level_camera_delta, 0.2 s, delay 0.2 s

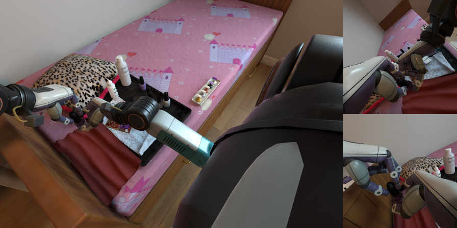R -281 424 279, -81 46 -37, -42 0 91, 14, tips 15 24 122, 15 70 123, 7 36 87, -8 31 78, -18 32 70. L -285 387 279, -1 100 3, -30 2 -95, 16, tips 14 -30 122, 24 -61 123, 7 -61 122, -8 -29 64, -17 -31 56. Camera 613, 0 81 59, 100 0 0

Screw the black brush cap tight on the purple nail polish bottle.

R501500500500500500501t500500500i500500500m500500500r500500500l500500500 L501500500500500500485t504486495i499505499m500507498r500500499l500500501
